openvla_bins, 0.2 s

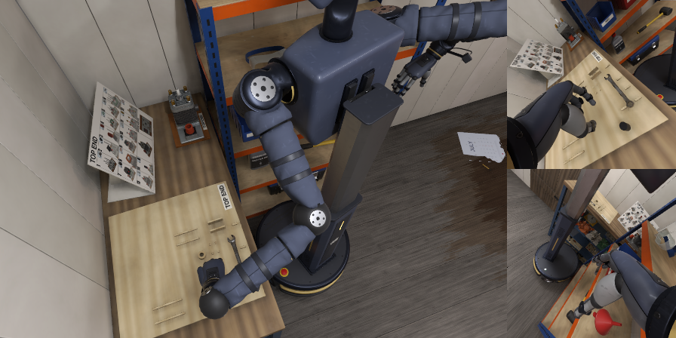R 613 -310 1250, 3 55 83, -88 41 -24, 96, tips 15 -12 123, 21 106 124, 4 106 125, -13 107 122, -28 104 102. L -98 333 977, 3 55 84, 26 80 -54, 13, tips 4 -27 123, 21 -70 125, 5 -41 64, -10 -38 59, -21 -38 54. Base. Camera 1135, -4 -55 -83

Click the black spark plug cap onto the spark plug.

128 128 128 128 128 128 255 128 128 128 128 128 128 128 128 128 128 128 128 128 128 128 141 147 129 126 120 115 35 128 128 128 128 128 128 128 128 128 128 128 128 128 128 128 128 128 128
